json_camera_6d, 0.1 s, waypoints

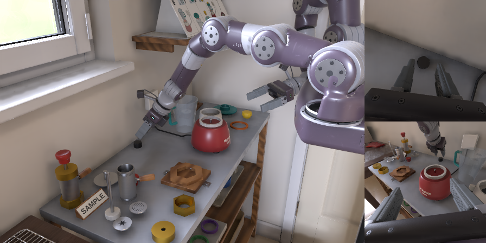R 273 -72 1125, -92 39 -11, -29 -46 84, 94. L -148 39 1156, -56 67 49, 30 -39 87, 42. Base. Camera 575, -2 -91 -41
{"right": {"position": [0.273, -0.072, 1.125], "rotation": [-0.274, -0.800, -0.533, -0.293, -0.458, 0.839], "gripper": 0.094}, "left": {"position": [-0.148, 0.039, 1.156], "rotation": [-0.775, -0.632, -0.022, 0.295, -0.393, 0.871], "gripper": 0.042}, "base": [0.000, 0.000, 0.000]}

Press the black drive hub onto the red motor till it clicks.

{"right": {"position": [0.272, -0.072, 1.124], "rotation": [-0.273, -0.800, -0.534, -0.293, -0.460, 0.838], "gripper": 0.094}, "left": {"position": [-0.168, 0.051, 1.167], "rotation": [-0.775, -0.632, -0.023, 0.295, -0.393, 0.871], "gripper": 0.042}, "base": [0.000, 0.000, 0.000]}
